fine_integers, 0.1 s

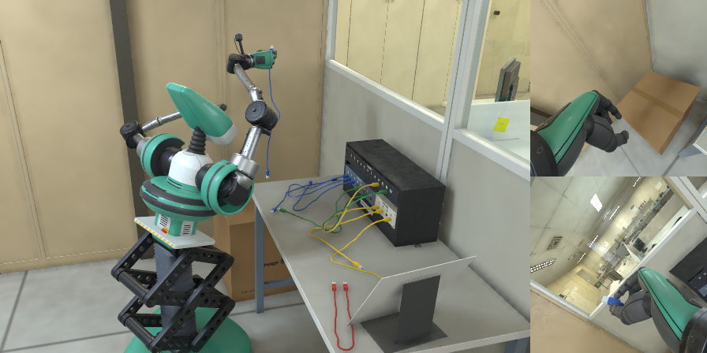R 617 116 1389, 86 51 0, 51 -86 3, 3, tips 16 33 124, 16 57 125, 6 45 63, -10 43 56, -22 42 51. L 490 345 962, 14 -17 -98, -76 -65 0, 14, tips 15 -27 124, 15 -68 126, 6 -43 74, -10 -40 66, -21 -39 59. Base. Camera -911 -1439 1776, 63 66 -41, 72 -69 0
61669,11643,138930,-19227,-5558,-19444,260,1578,3344,12421,1609,5743,12548,601,4467,6319,-1008,4323,5566,-2194,4164,5082,49020,34510,96221,27501,-12735,3050,1377,1505,-2659,12403,1513,-6761,12561,646,-4312,7427,-1006,-3990,6583,-2146,-3853,5941,0,0,0

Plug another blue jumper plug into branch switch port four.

61664,11651,138936,-19229,-5559,-19442,0,1697,4556,12065,1779,4669,12162,593,4463,6369,-1035,4278,5519,-2127,4083,5152,49020,34504,96223,27502,-12736,3050,1386,1515,-2639,12406,1496,-6788,12553,640,-4323,7449,-1009,-3993,6554,-2121,-3853,5941,6,1,2
